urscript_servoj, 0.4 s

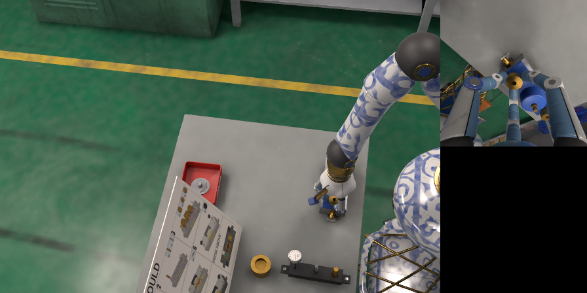R joints 8 30 18 134 -29 20 104, 377 46 70, -1 -1 -100, 37 -93 1, 25, tips 0 -21 147, 20 11 147, -17 10 147. Torso joints 582. Base. Camera 417 793 1558, 17 -50 -85, -98 -19 -9
servoj([0.1397, 0.5214, 0.3193, 2.3456, -0.5052, 0.3457, 1.8159])
rq_move(209)
set_thumb([0.000, -0.021, 0.147])
set_index([0.020, 0.011, 0.147])
set_middle([-0.017, 0.010, 0.147])
set_torso([0.582])
set_base([0.000, 0.000, 0.0000])

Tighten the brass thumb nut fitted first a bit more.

servoj([0.1289, 0.5186, 0.3077, 2.3454, -0.4784, 0.3443, 1.9922])
rq_move(239)
set_thumb([0.000, -0.008, 0.142])
set_index([0.005, 0.002, 0.140])
set_middle([-0.005, 0.003, 0.140])
